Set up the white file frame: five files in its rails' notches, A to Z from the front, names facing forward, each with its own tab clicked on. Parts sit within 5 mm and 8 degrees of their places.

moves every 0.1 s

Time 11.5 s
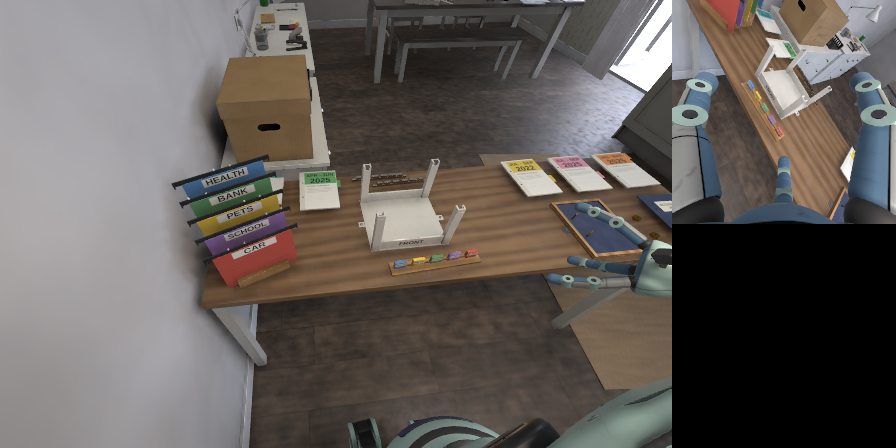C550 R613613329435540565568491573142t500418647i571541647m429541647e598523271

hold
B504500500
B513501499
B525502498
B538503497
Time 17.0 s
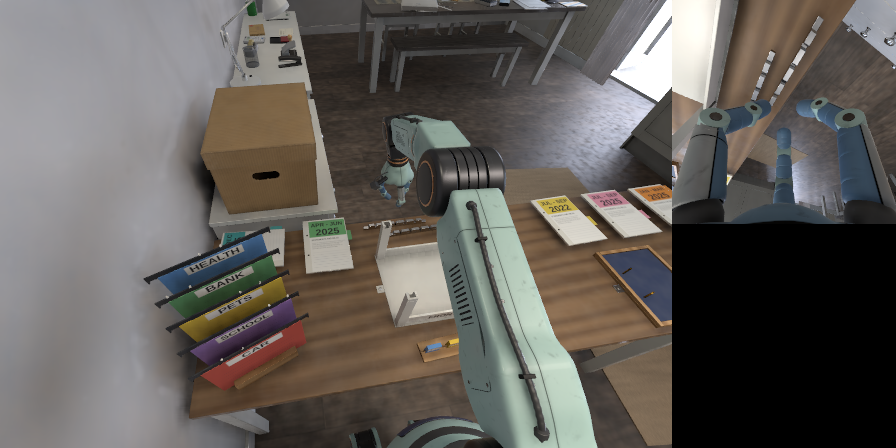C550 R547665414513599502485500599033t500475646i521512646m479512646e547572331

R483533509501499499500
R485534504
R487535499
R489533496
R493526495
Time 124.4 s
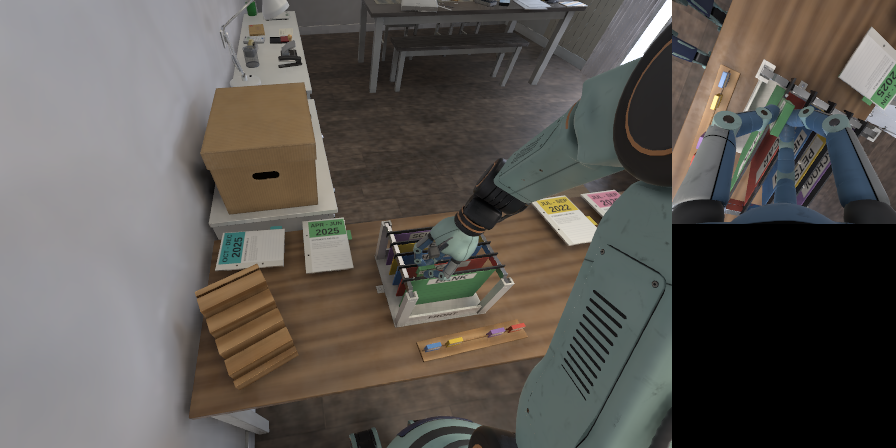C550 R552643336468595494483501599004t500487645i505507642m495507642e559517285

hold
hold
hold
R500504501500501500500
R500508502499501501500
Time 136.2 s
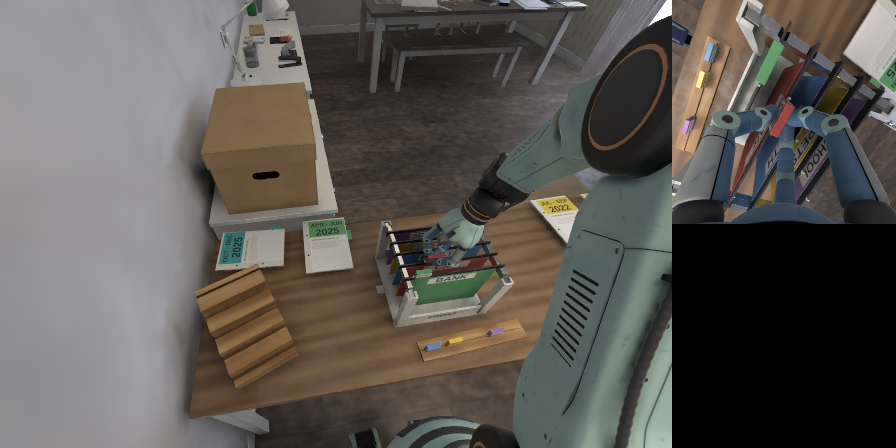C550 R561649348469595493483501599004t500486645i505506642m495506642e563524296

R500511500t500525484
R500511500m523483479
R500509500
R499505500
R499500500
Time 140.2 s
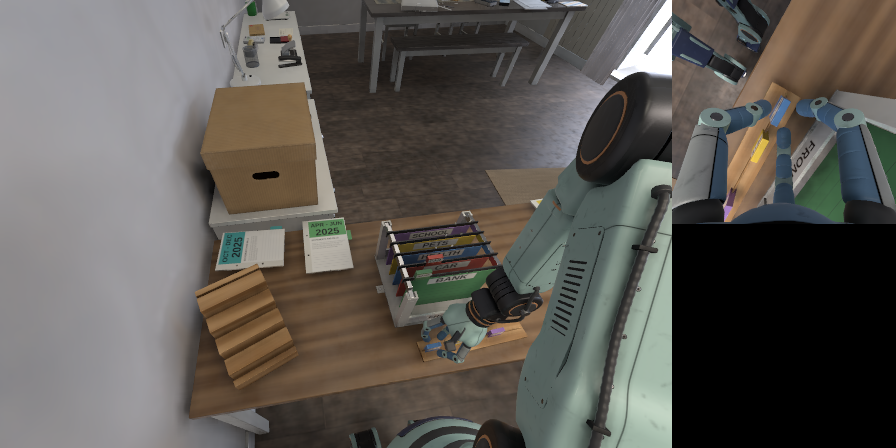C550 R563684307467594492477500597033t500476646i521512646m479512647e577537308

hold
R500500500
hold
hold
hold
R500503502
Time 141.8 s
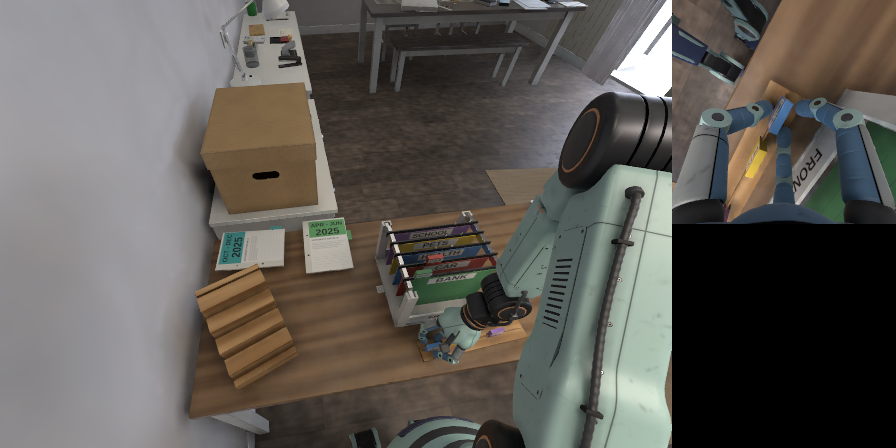C550 R563691309467594493478500598027t500478646i519511647m481511647e579544313

Rt500504500i497498499m504498499
Rt500512495i485491492m516491492
Rt500503499i495498498m505497498
Rt500514494i485491492m515491492
Rt500524486i478486484m522485483
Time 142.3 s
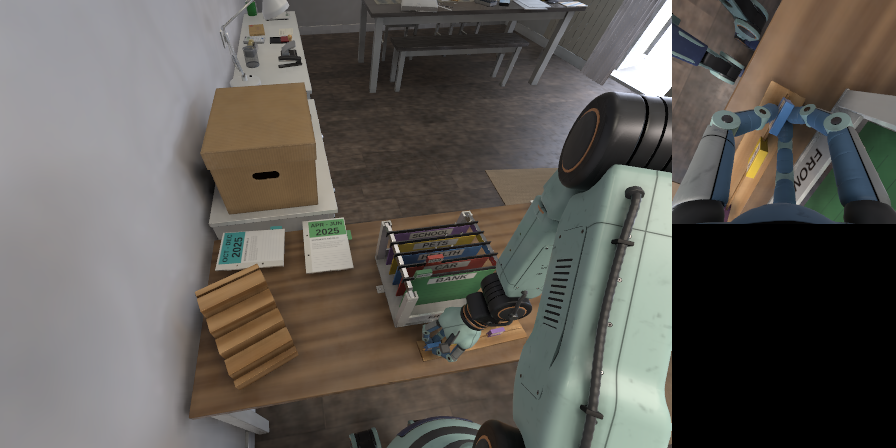C550 R563691309467594493478500598006t500485646i507506643m494506643e579544313

Rt500528482i474483478m526482477
Rt500528482m524483478
R500497500t500527483i476483478m525483477
R500493499
R500487499
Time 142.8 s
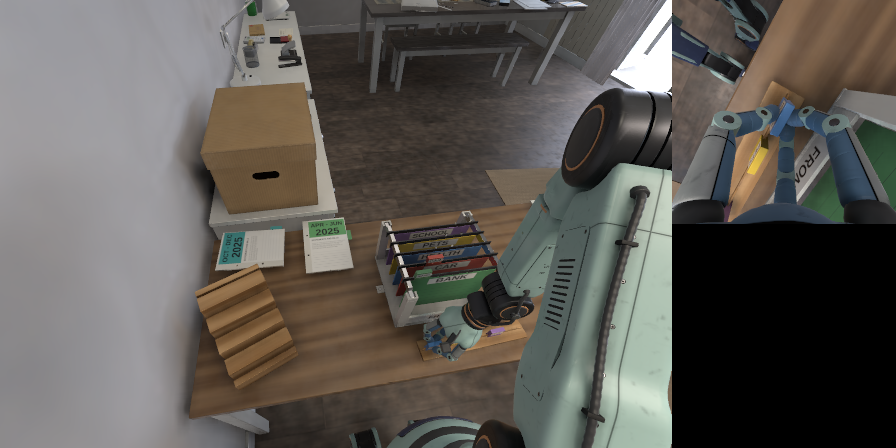C550 R563688308467594493478500598004t500487645i506507642m495507643e579543312

R500484499
R500486498
R500491499
R500496500
hold
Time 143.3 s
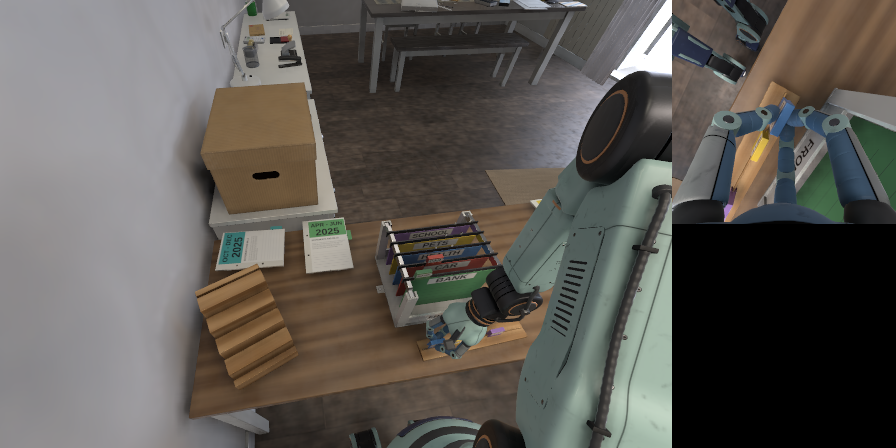C550 R563683308467594493478500598004t500487645i506507642m495507643e577537307

hold
R500494499
R501486499
R501473501
R501463503
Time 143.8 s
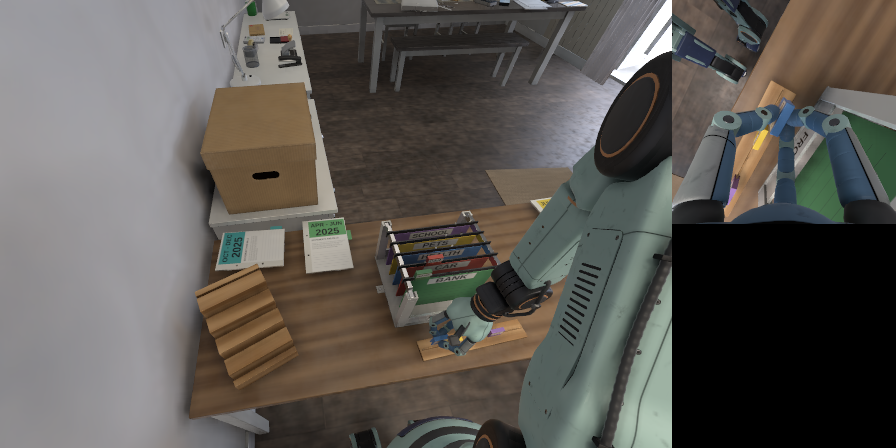C550 R564674308467594493478500598004t500487645i506507642m495507643e575531302

R503457510500501499500
R504455518499502498500
R504457526
R504460533499501499500
R505465538500501499500
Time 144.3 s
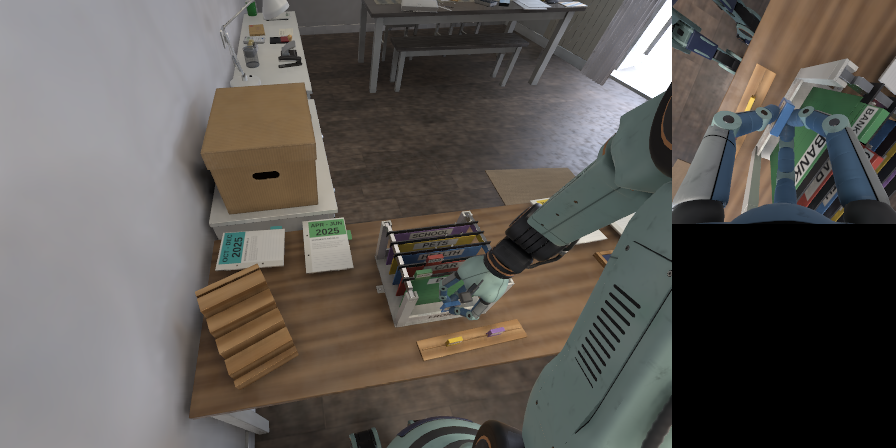C550 R566651321469595493481501598004t500487645i506507642m495507643e565518286

R505468541500501499500
R505471543500502499500
R505474545500502499500
R505478547500501499500
R505484548500501499500
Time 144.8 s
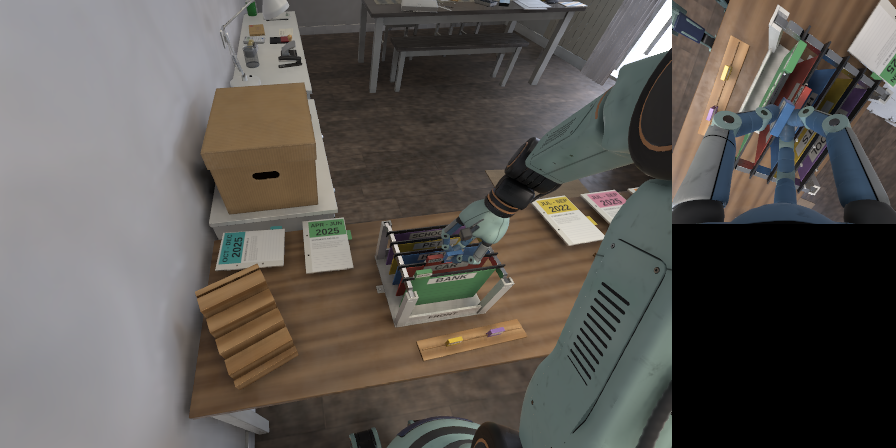C550 R569637346472596493483502599004t500487645i506507642m495507643e564518288

R505498542500501499500
R504511534
R502515521500501500500
R501514508
R500509501
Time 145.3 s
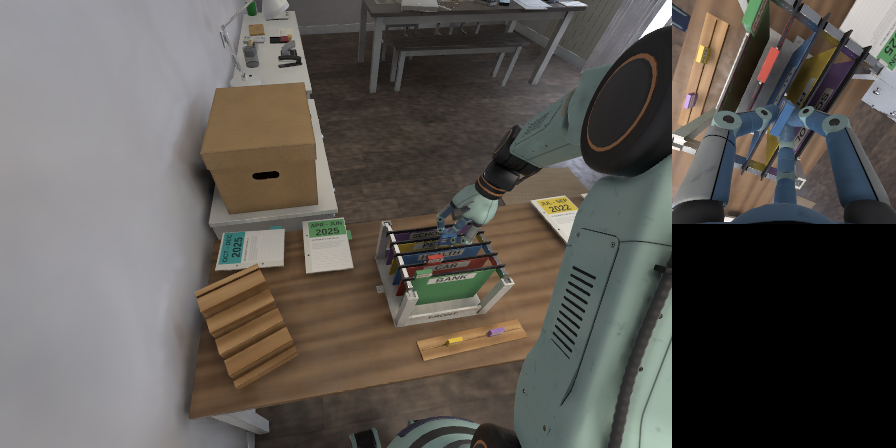C550 R570642358472596492484503599004t500487645i506507642m495507643e566526298

hold
R500500500501500500500
hold
hold
R500504499501500500500
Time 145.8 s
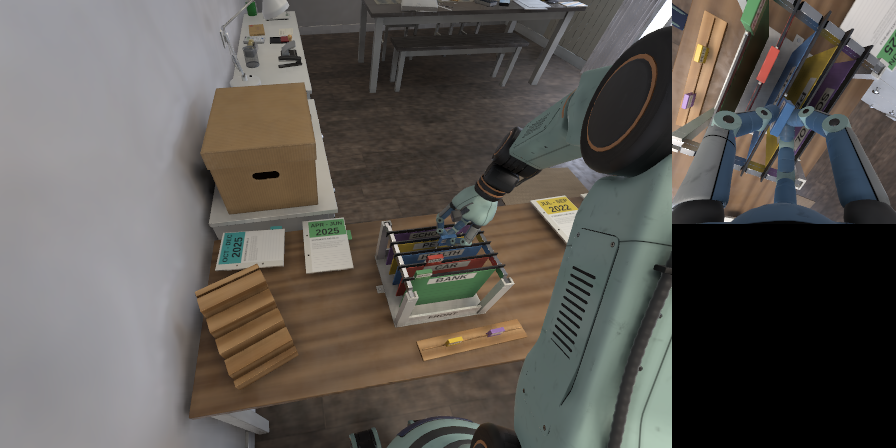C550 R570642358472596494484502599004t500487645i506507642m495507643e566526299

R501509499
R501511500
R500511501
R500511500
R500511500
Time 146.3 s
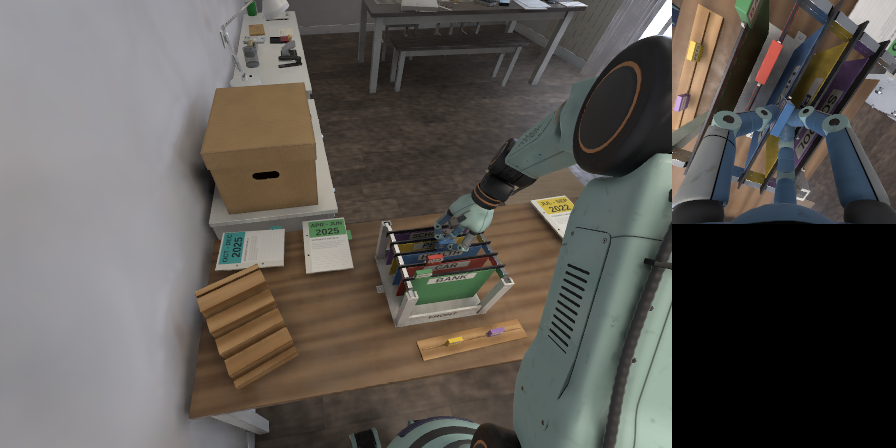C550 R570648358472596494485502599004t500487645i506507642m495507643e567528301

R500510500
R500511500m524482477
R500511500
R500510501500500500500i475482478
R500506500
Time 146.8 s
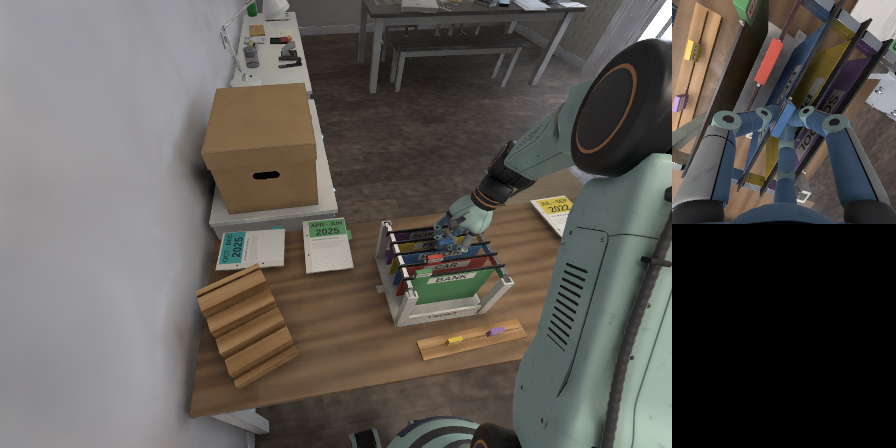C550 R570649359472596495485501599004t500487645i506507642m496507642e568529302

R500501500
R500496501
R500493500
R500493500
hold
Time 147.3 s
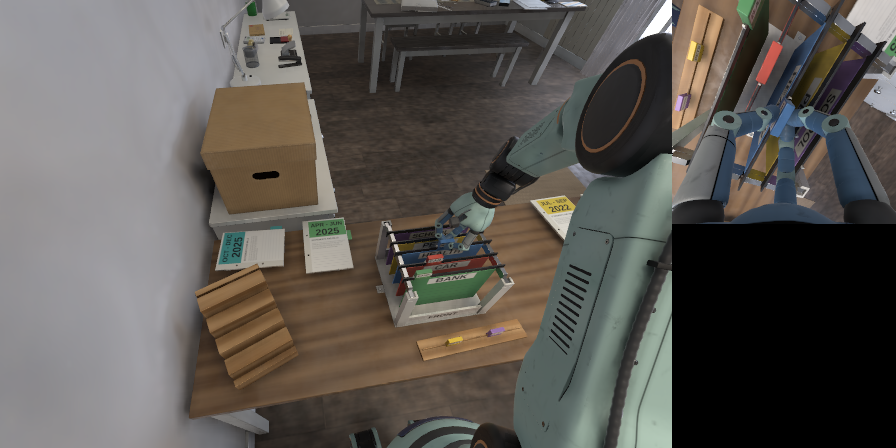C550 R570647358472596494485501599004t500487645i505507643m495507643e567528300

hold
hold
R500503500
R500507500t500520488i481486484m519486484
Rt500507497i493495496m507495496
Rt500499500i501500500m499500500
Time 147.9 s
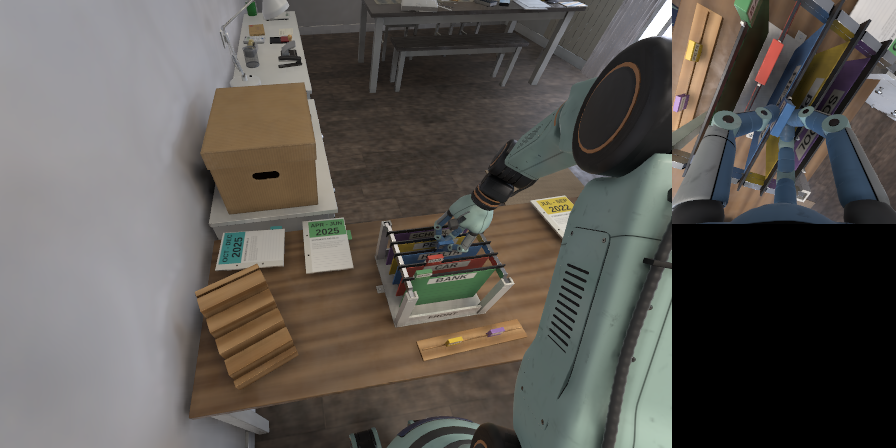C550 R570649358472596494485501599005t500486645i506507643m495507643e567529301

R500500500t500497500i503502500m498502500
Rt500496500i504502500m496502500
hold
Rt500498500m498501500
Ri505501501m495501501
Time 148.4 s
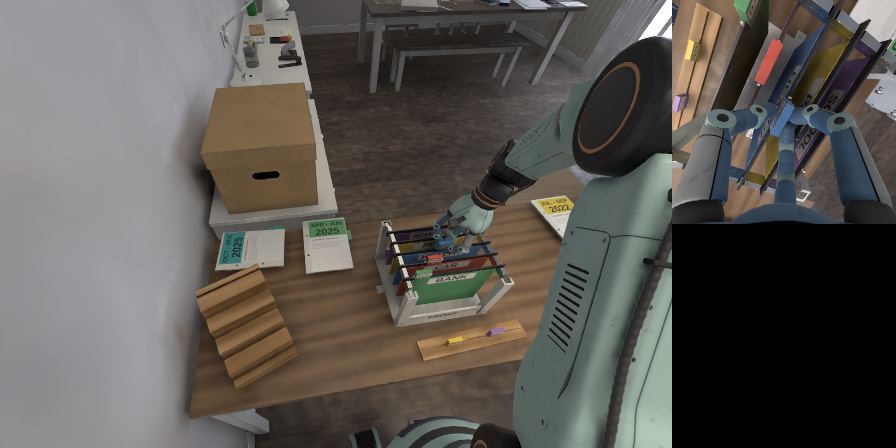C550 R570649358472596494485501599014t500481646i510509643m491509643e567529301

R500499500t500499500i506501502m494501502
R500495501t500498500i506501502m493501502
R500488502t500498501i505501502m495501502
R500477499m496501502
R501471492t500496501i505502501m495502501
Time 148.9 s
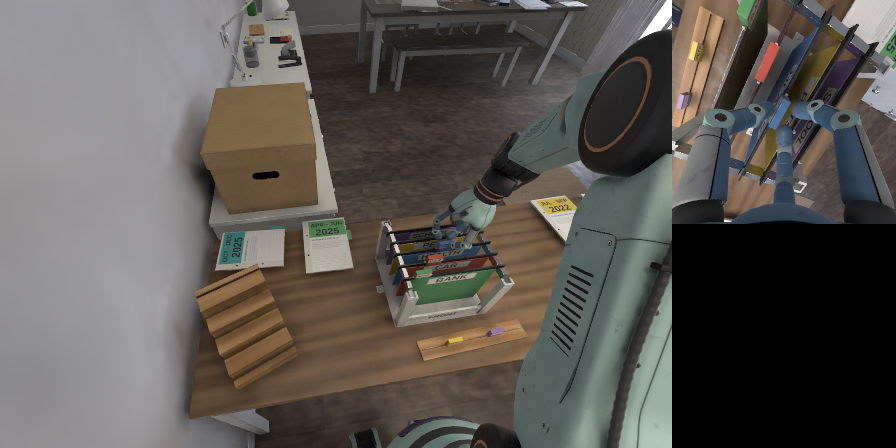C550 R570643358472596495485501599025t500479646i517510646m483511646e566526298

R503477477
R506489463500499501500
R507502455500498502500
R508514455m499500500
R508521456499498501500
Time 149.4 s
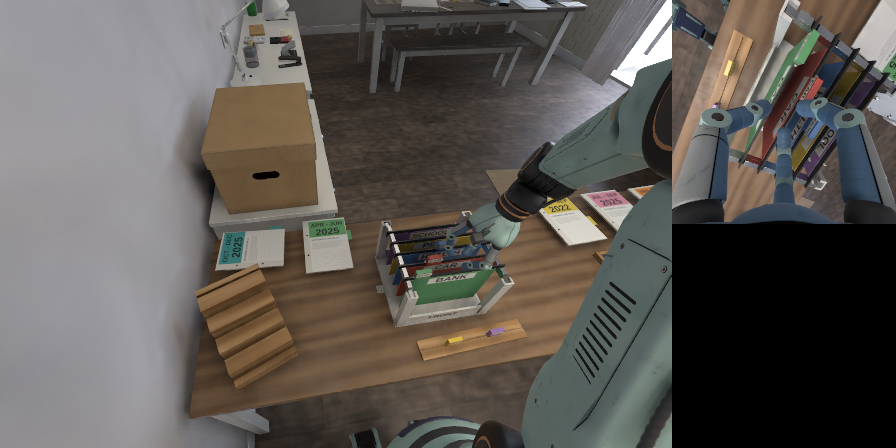C550 R573639339470595495483500599032t500476647i521512646m479512647e566518286

R507524458499498501500
R506528460499498501500
R506532464500498501500
R506537469
R505540473499499501500
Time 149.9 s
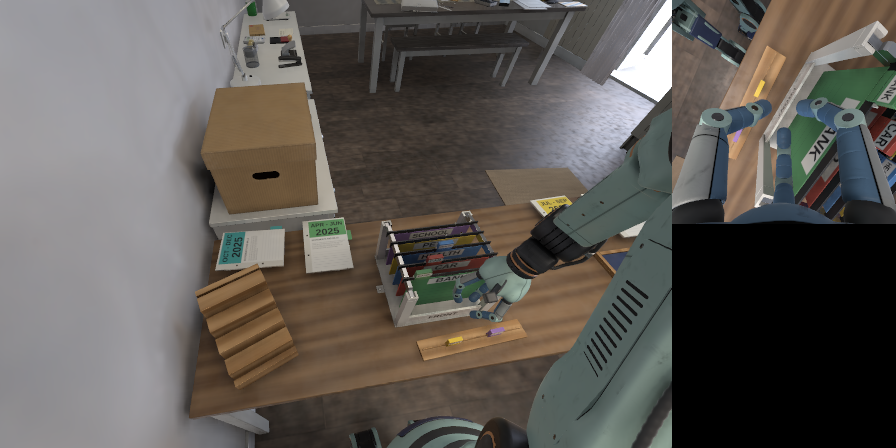C550 R577656319468595494480500598033t500476647i521512646m479512647e572520288

R503543480499498501500
R502546486500498501500
R501543493
R501538498500499500500
R500528501
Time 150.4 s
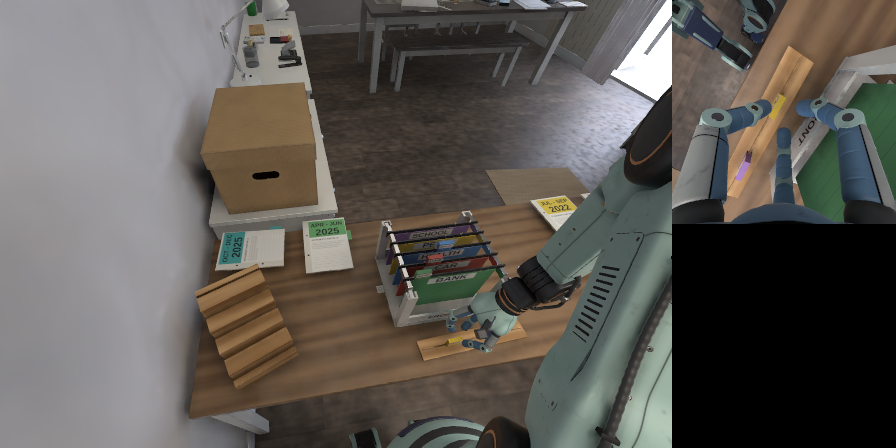C550 R578679312466594492477500597033t500476647i521512646m479512647e584535302

R500517501
R500507500
hold
hold
hold
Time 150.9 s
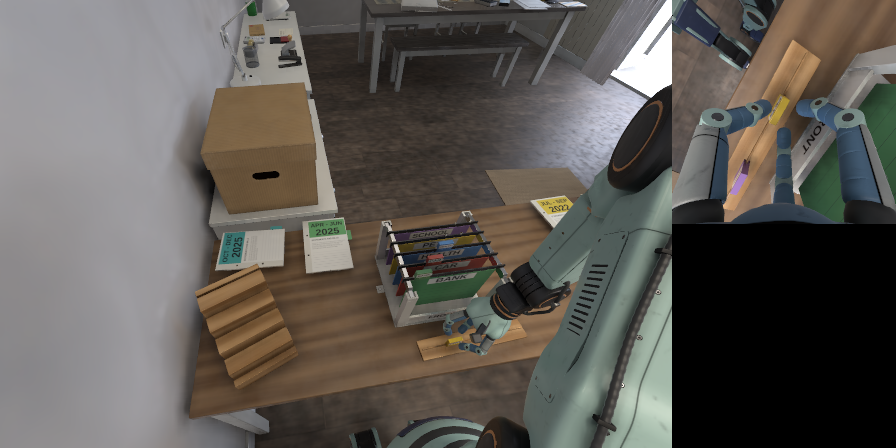C550 R578684312467594492477500597033t500476647i521512646m479512647e586539305

R500503501
R499507501500501500500
R499511501
R500514501500501500500
R500513500
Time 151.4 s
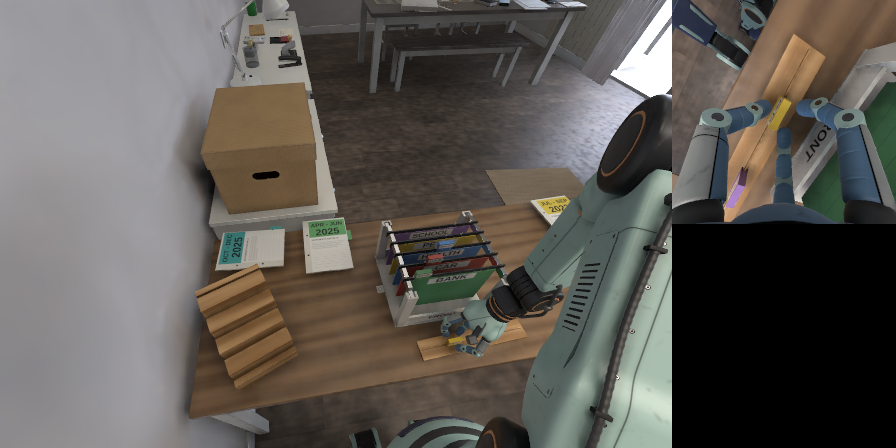C550 R578689312467594493479500598033t500476647i521512646m479512647e587543308

R500508500
R500504500
hold
R500500500
Rt500507500i495497500m505497500
Rt500505499i496498499m504498499
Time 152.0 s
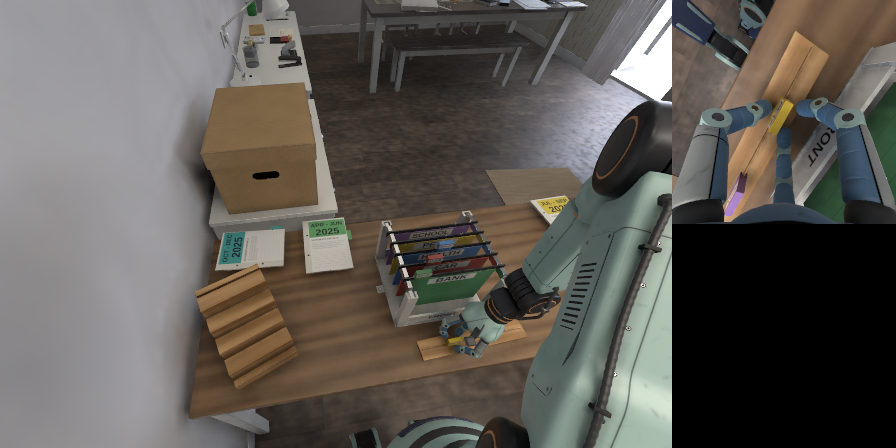C550 R578691312467594493479500598030t500477647i520512647m480512647e588545309

Rt500513495i485491493m515491493
Rt500505500i496498500m504498500
hold
Rt500496501i501500503m494503503
Ri498498501
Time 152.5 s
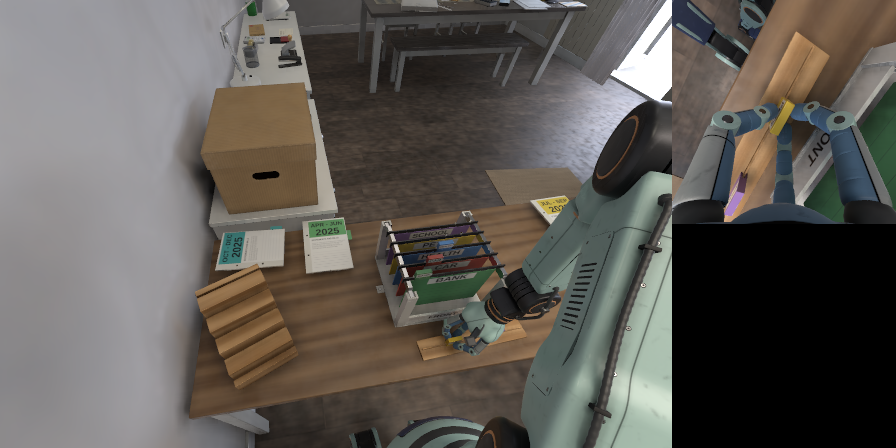C550 R578691312467594493479500598017t500483647i514509646m486509646e588545309

Rt500507497i494496497m506496497
Rt500520491i482489487m522487487
Rt500499501i501500501m503498501
Rt500501500i501498501m498499501
Rt500512494i489491493m509492494
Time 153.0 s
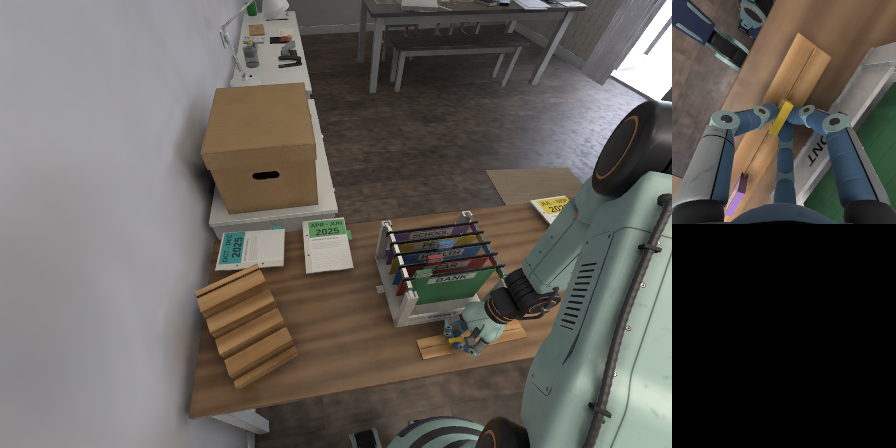C550 R578691312467594493479500598010t500483647i509507645m491507645e588545309

Rt500523486i475485480m522485481
R500497500t500527482i472482474m527483475
R500493499t500526483i475482476m525484477
R500487499t500526483i475482476m525483477
R500484499t500526484
